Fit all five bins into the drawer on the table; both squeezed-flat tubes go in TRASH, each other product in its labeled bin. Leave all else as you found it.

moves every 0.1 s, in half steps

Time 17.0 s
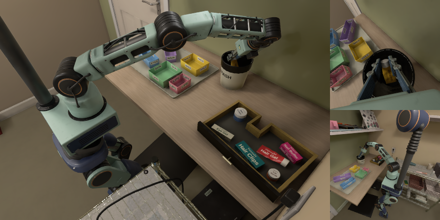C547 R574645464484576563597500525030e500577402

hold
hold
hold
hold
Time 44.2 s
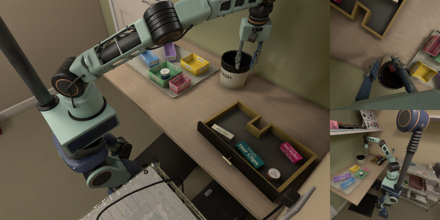C547 R576632429500600503401500510045e496566391

R505520398483482501503
R506520395483482501500
R505520398484482500500
R505520398483482499500
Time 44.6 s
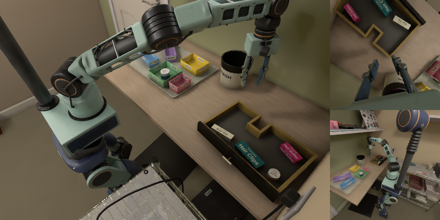C547 R578637407500600491400500496048e495565383

R506520395483482499500
R504520397483482499500
R505520398483482499500
R505518398483482499500
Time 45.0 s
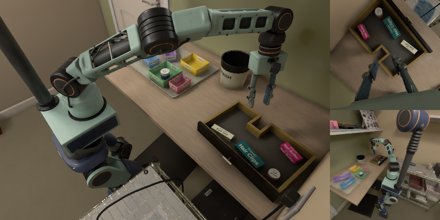C547 R579641384503598479402500482048e493563374

R507518397482484497500
R505518398483484496500e485496458
R505520398483482496500
R507520397485482495500
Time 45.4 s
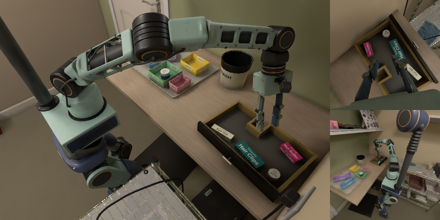C547 R580645361510594468405499470048e490563365

R507518400485482495503
R504522400485482495500
R505530404485482495500
R505538420486484493500
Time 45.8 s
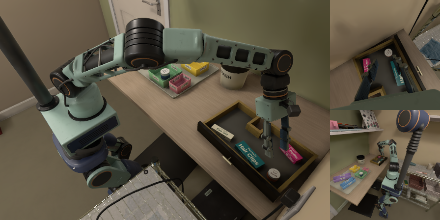C547 R582651340518590460410499457051e486562357

R504542436488484495500
R503536458490488495500
R502524477495494497500
R501512492
